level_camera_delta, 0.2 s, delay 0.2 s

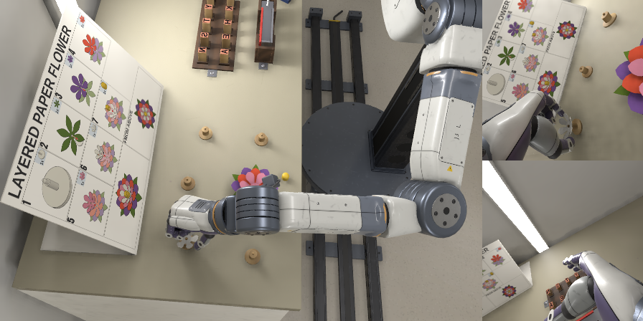R 44 596 832, -41 61 -68, -73 22 64, 96, tips 15 -12 123, 21 106 124, 4 106 125, -13 107 122, -28 104 102. L -77 818 258, -26 92 -29, 81 4 -58, 26, tips 15 -18 124, 15 -75 126, 6 -43 75, -10 -40 66, -21 -39 59. Camera 856, 3 89 46, 100 -4 0

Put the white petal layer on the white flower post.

L500500500500500500495t500497500i500503500m500500499r500500500l500500500
